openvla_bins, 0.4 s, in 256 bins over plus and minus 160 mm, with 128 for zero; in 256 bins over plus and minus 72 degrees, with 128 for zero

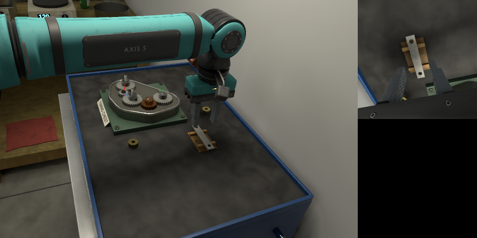R 64 2 736, -9 79 60, -93 16 -34, 42. Camera 1467, 8 -80 -60

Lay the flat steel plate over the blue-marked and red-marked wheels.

128 129 128 128 128 128 97
